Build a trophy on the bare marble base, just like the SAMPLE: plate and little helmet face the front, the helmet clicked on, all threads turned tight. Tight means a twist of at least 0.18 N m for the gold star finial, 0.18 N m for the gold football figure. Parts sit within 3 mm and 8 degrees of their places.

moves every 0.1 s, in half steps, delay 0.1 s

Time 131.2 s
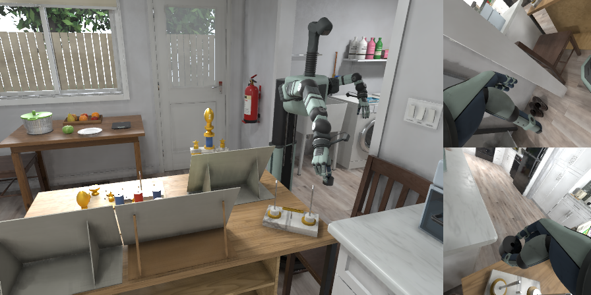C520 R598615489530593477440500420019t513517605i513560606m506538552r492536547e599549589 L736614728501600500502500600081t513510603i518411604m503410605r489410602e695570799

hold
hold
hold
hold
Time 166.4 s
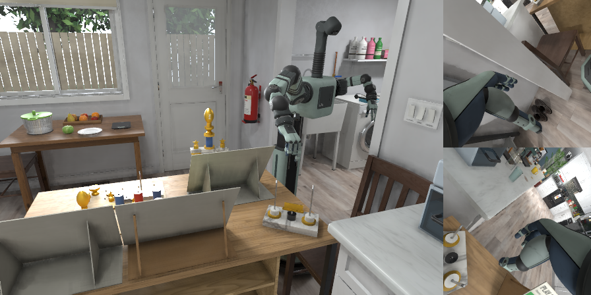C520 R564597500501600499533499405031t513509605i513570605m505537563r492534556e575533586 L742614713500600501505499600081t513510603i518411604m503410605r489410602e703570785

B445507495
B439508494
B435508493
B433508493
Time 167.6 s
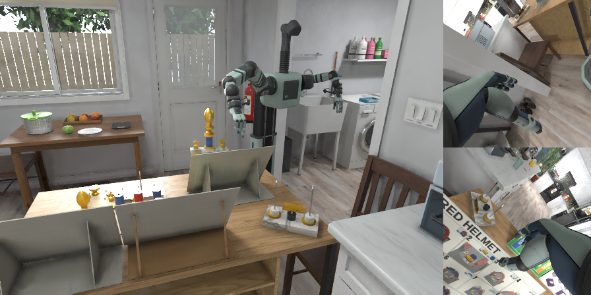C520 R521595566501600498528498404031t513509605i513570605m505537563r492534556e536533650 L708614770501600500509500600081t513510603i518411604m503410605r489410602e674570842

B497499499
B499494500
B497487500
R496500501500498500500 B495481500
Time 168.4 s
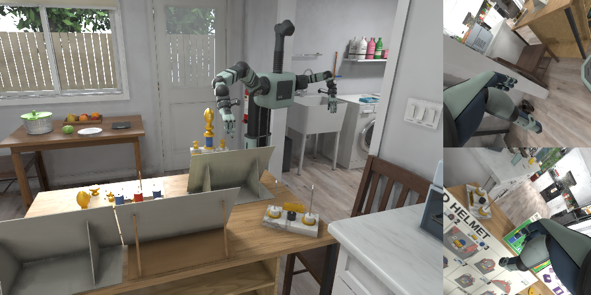C520 R507595563500600498529498404031t513509605i513570605m505537563r492534556e524533649 L696614766500600500510500600081t513510603i518411604m503410605r489410602e662570841

B488454500
B487449499
B485445499
B484441499
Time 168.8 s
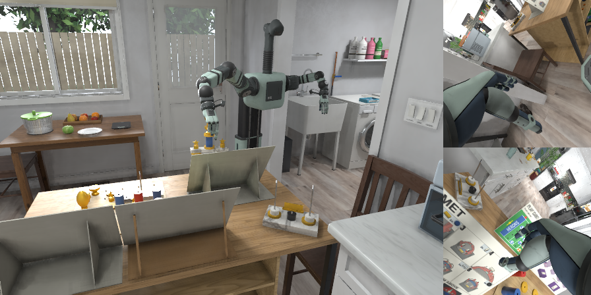C520 R488595556500600499528499404031t513509605i513570605m505537563r492534556e505533642 L676614759500600500510500600081t513510603i518411604m503410605r489410602e643570834

B484438499
B483435499
B482433499
B482432499
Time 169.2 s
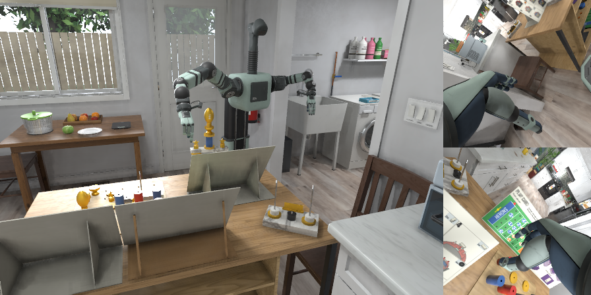C520 R461596547500600499528499404031t513509605i513570605m505537563r492534556e480533633 L650614749501600500510500599081t513510603i518411604m503410605r489410602e619570825

B482430499
B482430499
B482430499
B482431499
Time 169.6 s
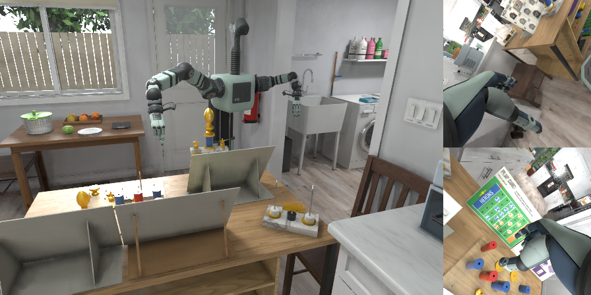C520 R432596537500600499528499404031t513509605i513570605m505537563r492534556e451533624 L622614739501600500510500599081t513510603i518411604m503410605r489410602e590570815

B482432499
B482433499
B483435499
B484438499
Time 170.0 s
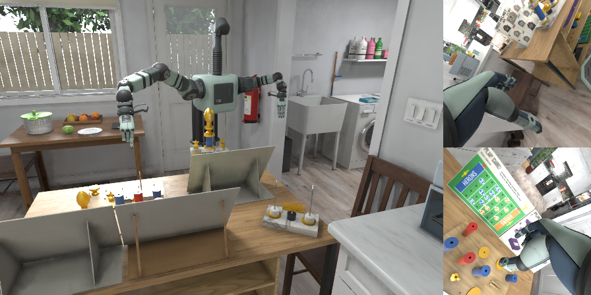C520 R404596527501600499528499404031t513509605i513570605m505537563r492534556e423533614 L594614729501600500511499599081t513510603i518411604m503410605r489410602e563570804

B485442499
B485445499
B486449500
B488454500
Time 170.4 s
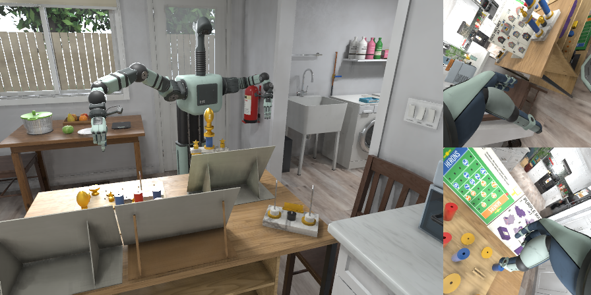C520 R379596519501600499527499404031t513509605i513570605m505537563r492534556e398533606 L570614720501600501511499599081t513510603i518411604m503410605r489410602e539570796

B490459499
B491463499
B492469500
B493475500
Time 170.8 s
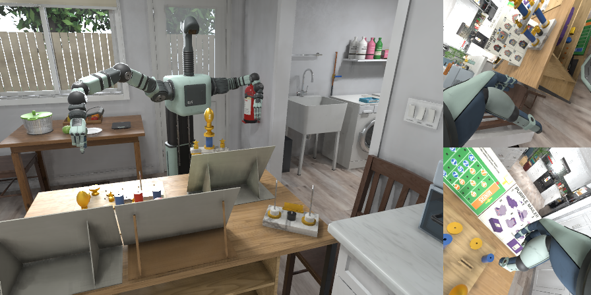C520 R363596513501600499527499404031t513509605i513570605m505537563r492534556e381533600 L554614714501600500511499599081t513510603i518411604m503410605r489410602e521570790

B495481500
R503496505 B497487500
B498494500
hold
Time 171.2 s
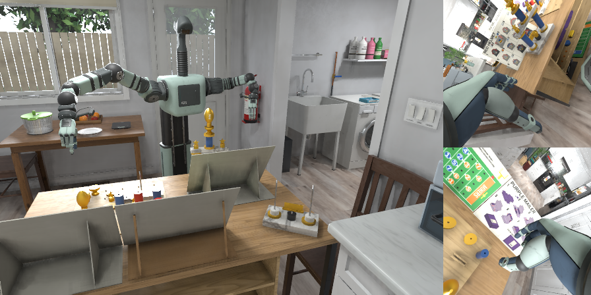C520 R355596511501600499527498404031t513509605i513570605m505537563r492534556e372533597 L546614712501600500511499599081t513510603i518411604m503410605r489410602e513570787

hold
hold
hold
hold
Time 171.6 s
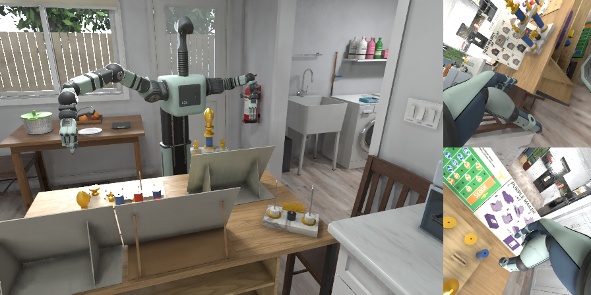C520 R356596511500600499527499404031t513509605i513570605m505537563r492534556e372533597 L547614712500600500511500599081t513510603i518411604m503410605r489410602e513570787

hold
hold
hold
R480514536499496502500
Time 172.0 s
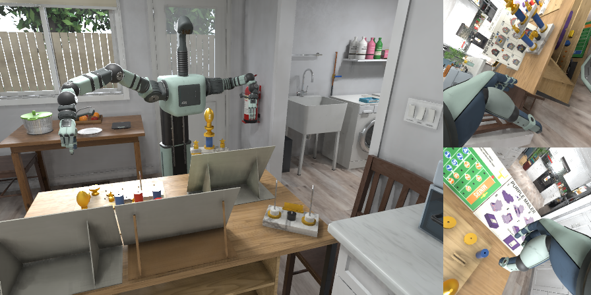C520 R356596511500600499527499404031t513509605i513570605m505537563r492534556e372533597 L547614712501600500511499599081t513510603i518411604m503410605r489410602e513570787

R460534567499494504500
R453556575499492504500
R460574567499492504500
R462588559499492504500
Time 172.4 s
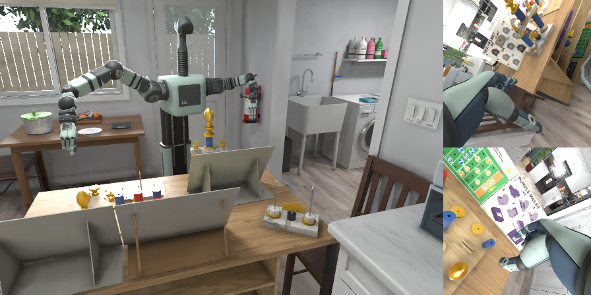C520 R348605523498600498532499405031t513509605i513570605m505537563r492534556e371530599 L547614712501600500511500599081t513510603i518411604m503410605r489410602e512570787

R466588554499492504500
R469588553499492504500
R469590553501492504500
R472592550501492504500
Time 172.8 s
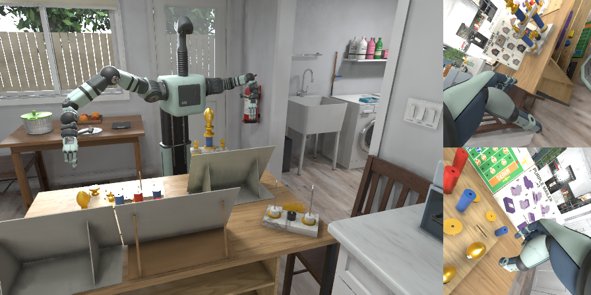C520 R341624534495600497537499407031t513509605i513570605m505537563r492534556e367536598 L547614712501600500511499599081t513510603i518411604m503410605r489410602e513570787

R473594544499490504500
R474596542499490504500
R477596541499492504500
R477598539499492504500
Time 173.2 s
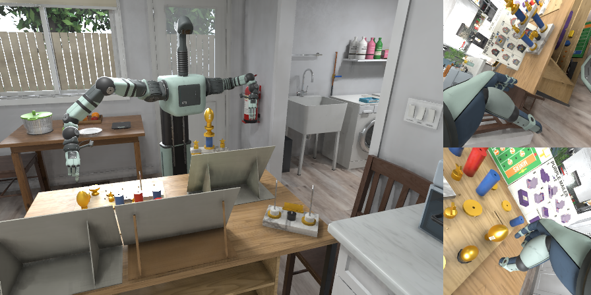C520 R336644543493600496544500410031t513509605i513570605m505537563r492534556e359548597 L547614712501600500511500599081t513510603i518411604m503410605r489410602e513570787

R480590538499492504500
R486556525
R494518511
hold
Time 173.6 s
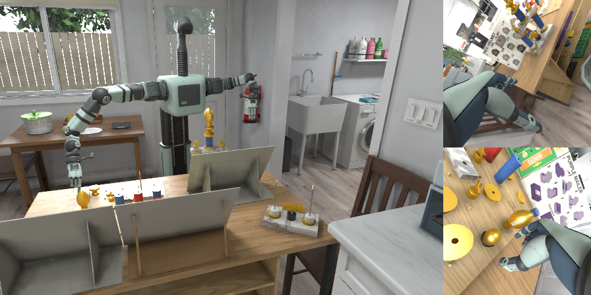C520 R332660548491599495547500412031t513509605i513570605m505537563r492534556e352561601 L546614712501600500511500599081t513510603i518411604m503410605r489410602e513570787

hold
R502498501
hold
R512504502
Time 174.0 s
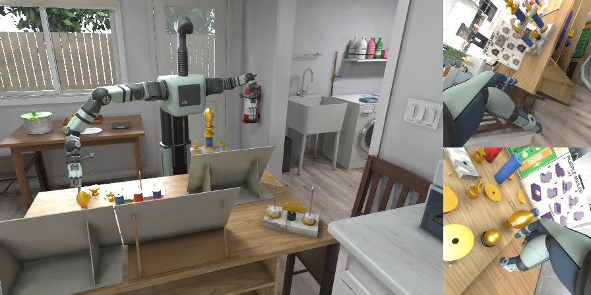C520 R332660548491599495547500412031t513509605i513570605m505537563r492534556e352561601 L547614712501600500511500599081t513510603i518411604m503410605r489410602e513570787

R532512504
R541522504499500502500
R531528501
R516532501t500504500i500497500
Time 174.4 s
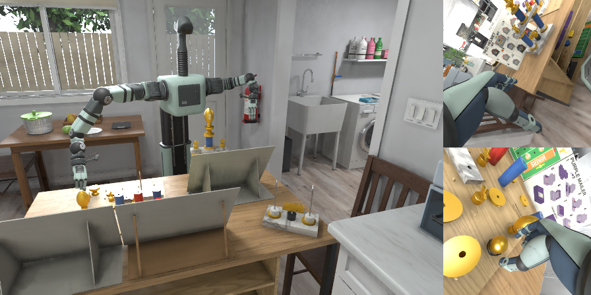C520 R338663549490599495547500412031t513509605i513570605m505537563r492534556e354561599 L547614712501600500511500599081t513510603i518411604m503410605r489410602e513570787

R504534501t500505500i500495500
R499526504t500505500
R499514502t500504500i500495500
Rt500504500i500495500
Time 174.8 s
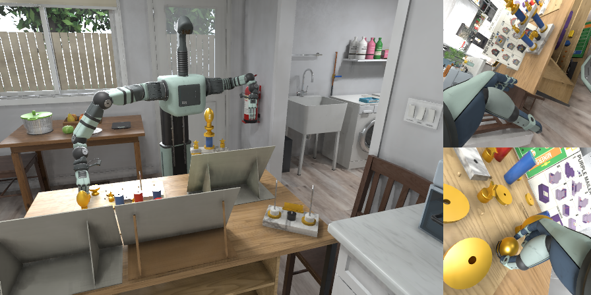C520 R339670549490599495547500412025t513513605i513565605m505537563r492534556e353566600 L547614712501600500511500599081t513510603i518411604m503410605r489410602e513570787

R500500500t500504500i500495500
R499500502t500504500i500495500
Rt500505499i500494499
Rt501518496i502482495m500500498r500500498
Rt502530490i504470489m500500497
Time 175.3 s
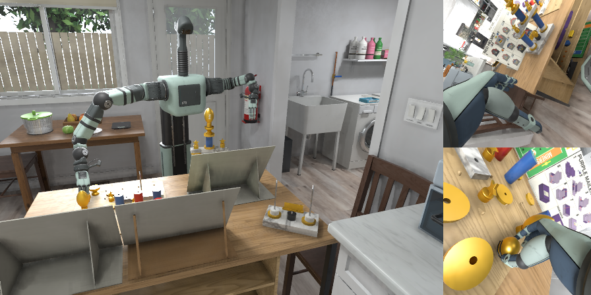C520 R339670548490599495547500412020t513516605i513562606m505537563r492534556e353567600 L547614712501600500511500599081t513510603i518411604m503410605r489410602e513570787

Rt503534487i505467486r500500497
Rt504534487i504467486m500500497
R501496503i500467485m500500497r500500498
R502474501r500500498
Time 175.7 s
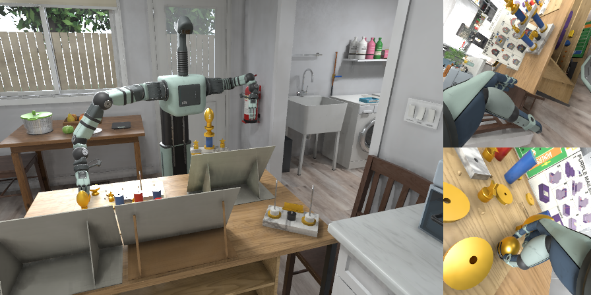C520 R339670548491599495547500412017t510518604i515560605m505537560r492534553e353567600 L547614712501600500511500599081t513510603i518411604m503410605r489410602e513570787

R503444497500502500500t507534487m500500497r500500498
R506418494500510500500
R509400490500518500500m500500497r500500498
R511392487500522500500
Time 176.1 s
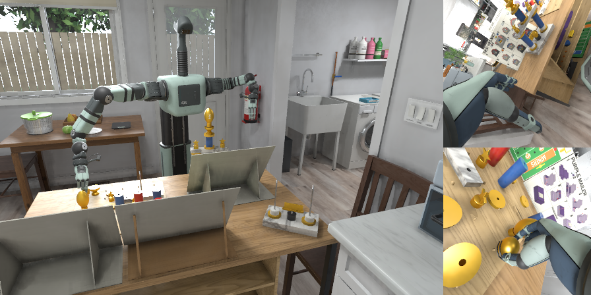C520 R340660548490599495545500411018t513518605i514560605m505537556r492534551e357558597 L547614712501600500511499599081t513510603i518411604m503410605r489410602e513570787

R511390485500524500500
R512392481500524500500t503534486i504468486m500501498r500501498
R516394476500524500500
R520398469499526502500
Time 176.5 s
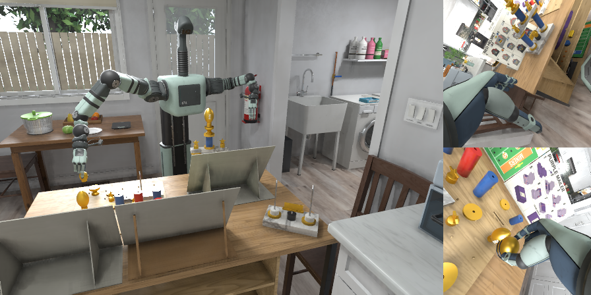C520 R342638544490599497529500404018t514517605i514560605m505537554r492534549e369538596 L547614712501600500511499599081t513510603i518411604m503410605r489410602e513570787

R527402462499526502500
R532406453502526501500r499501499
R535412448502524501500
R540416441500524500500
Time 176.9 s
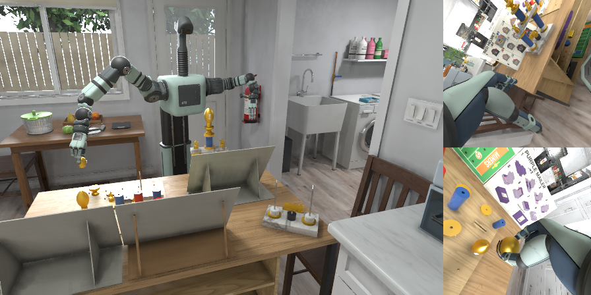C520 R347617537489599499511501401018t514518604i513560605m505538553r492535548e382524598 L547614712501600500511499599081t513510603i518411604m503410605r489410602e513570787

R541420437500524500500
R541422435500524500500
R543426436499524502500
R548440429499526502500
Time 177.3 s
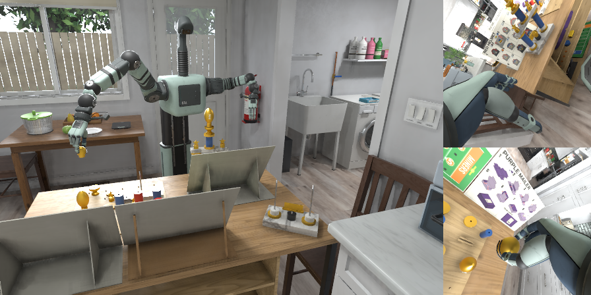C520 R356600524489599502493501400018t514518604i513560605m505538553r491536547e392519600 L547614712501600500511500599081t513510603i518411604m503410605r489410602e513570787

R548458427499524502500
R532478451500514500500
hold
R496498501498502499500
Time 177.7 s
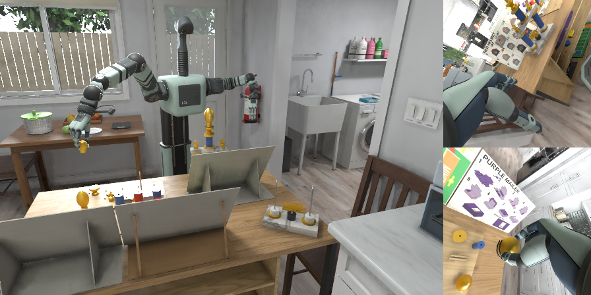C520 R366590510489599504477501403018t514518604i513560605m505538553r491536547e398522597 L547614712500600500511500599081t513510603i518411604m503410605r489410602e512570787

hold
hold
R501498503
B501504500
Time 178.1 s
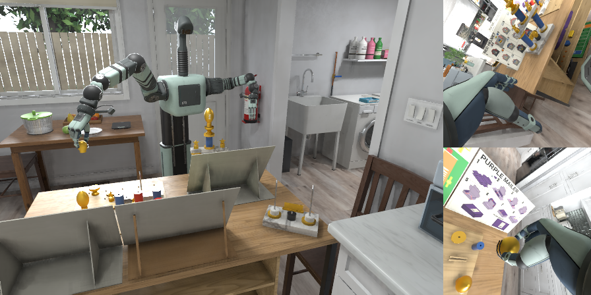C520 R365590510489599503476501403018t514518604i513560605m505538553r491536547e398522597 L547614712501600500511500599081t513510603i518411604m503410605r489410602e512570787

B503510500
B504517500
B506523500
B508531501
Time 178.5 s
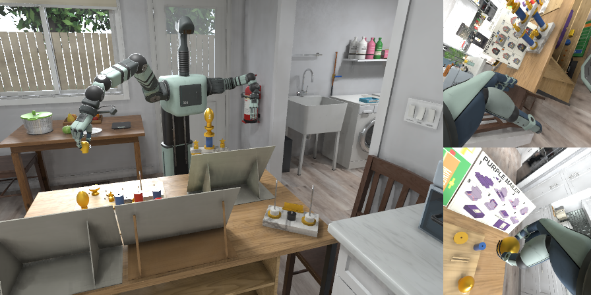C520 R368591511489599503477501403018t514518604i513560605m505538553r491536547e402522599 L550614713501600501511499599081t513510603i518411604m503410605r489410602e516570788

B510537501
B511543501
B513549500
B514554500
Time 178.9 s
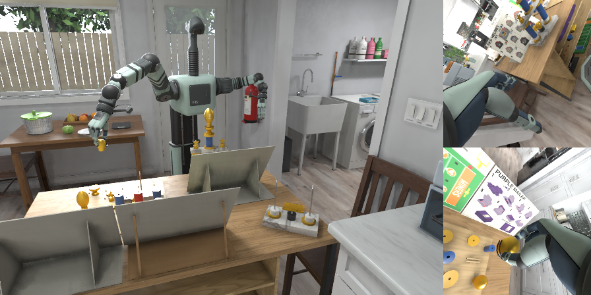C520 R384590516489599503477501403018t514518604i513560605m505538553r491536547e417522603 L565614718501600500511499599081t513510603i518411604m503410605r489410602e530570793

B515558501
B516562501
B518566501
B518568501
